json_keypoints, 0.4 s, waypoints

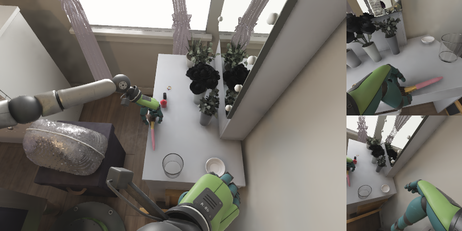R 600 -173 397, 0 0 -100, 98 21 0, 96, tips 15 -12 123, 21 106 124, 4 106 125, -13 107 122, -28 104 102. L 670 213 27, -15 -38 -91, -92 39 -1, 24, tips 15 -19 124, 15 -74 125, 6 -43 74, -10 -40 66, -22 -39 60. Camera 526 -188 824, 26 42 -87, 86 -51 2
{"right": {"points": [600.4, -173.2, 516.5, 543.7, -185.2, 396.5, 657.2, -161.1, 396.5], "thumb": [14.9, -12.0, 123.1], "index": [21.1, 105.6, 124.2], "middle": [3.9, 106.3, 125.3], "ring": [-12.6, 106.7, 121.6], "little": [-28.2, 104.3, 102.2]}, "left": {"points": [687.7, 258.3, 136.7, 649.2, 221.6, 26.9, 690.0, 204.1, 27.4], "thumb": [14.7, -19.5, 124.1], "index": [15.0, -74.2, 124.9], "middle": [6.1, -43.5, 74.2], "ring": [-10.0, -40.1, 66.2], "little": [-21.8, -38.9, 59.5]}}

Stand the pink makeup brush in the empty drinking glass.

{"right": {"points": [600.4, -173.1, 516.5, 543.7, -185.1, 396.5, 657.2, -161.1, 396.4]}, "left": {"points": [684.4, 248.9, 144.1, 645.4, 213.0, 34.2, 686.3, 194.9, 34.7], "thumb": [14.5, -19.9, 124.1], "index": [14.9, -74.3, 124.9], "middle": [6.0, -43.5, 74.3], "ring": [-10.1, -40.2, 66.5], "little": [-21.4, -38.9, 58.9]}}
